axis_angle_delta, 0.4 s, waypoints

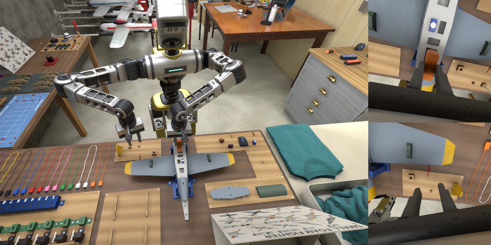R 360 -270 176, 0 0 -100, 18 -98 0, 36. L 405 -64 145, 0 -1 -100, -17 -98 1, 23. Base. Camera 923 -185 851, -66 19 -72, 27 96 0

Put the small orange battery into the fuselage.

right position: 0.0 0.1 0.0
left position: 0.0 0.3 -0.5; rotation: -0.94 -0.33 0.01 5.6; gripper: 0.0
base: 0.0 0.0 0.0
